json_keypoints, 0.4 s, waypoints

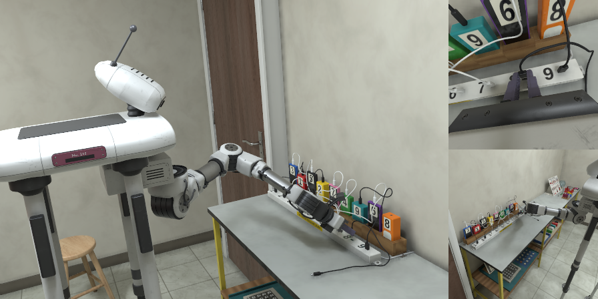R 858 -100 70, 74 0 -67, 0 -100 0, 16. Base. Camera -45 -1393 822, 32 91 -26, 93 -35 -10
{"arm": {"points": [768.4, -99.6, 150.0, 857.6, -82.0, 69.7, 857.7, -117.8, 69.8]}, "base": [0.0, 0.0, 0.000]}

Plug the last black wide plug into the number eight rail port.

{"arm": {"points": [768.5, -98.4, 142.7, 857.7, -88.7, 62.4, 857.7, -108.8, 62.5]}}
